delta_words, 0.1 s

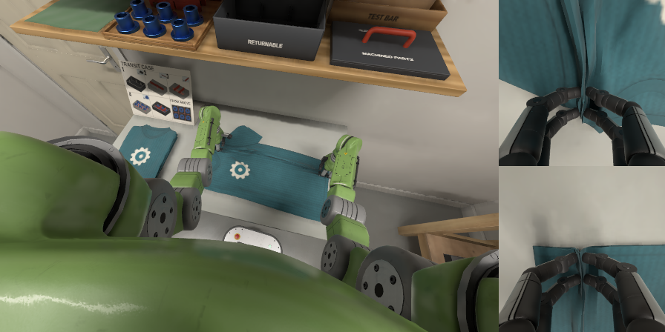R 396 812 365, 0 100 0, -27 0 -96, 3, tips 18 -12 143, 18 7 141, -18 8 142, -18 -9 142. L -175 812 525, 0 100 0, -27 0 -96, 2, tips 18 12 143, 18 -7 141, -18 -10 142, -18 10 142. Base. Camera 825, 0 90 44, 100 0 0

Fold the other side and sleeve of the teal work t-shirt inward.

R left 1 down 1 near 3 tipaway 0 close 3t500517492i500479490m500478489r500522489 L left 1 near 3 tipaway 0 close 2t500484493i500521489m500526486r500475487
